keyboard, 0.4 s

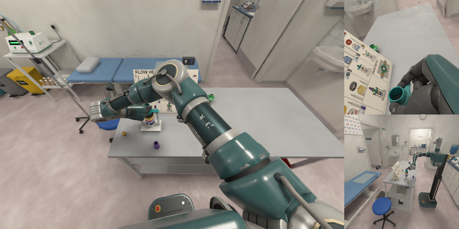R -137 453 415, 20 62 76, 97 0 -26, 13, tips 16 27 124, 16 66 126, 6 45 63, -10 43 56, -22 42 51. Base. Head -10 52. Camera 1513, 0 78 62, 100 0 0

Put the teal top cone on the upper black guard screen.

> d1 f9 x13
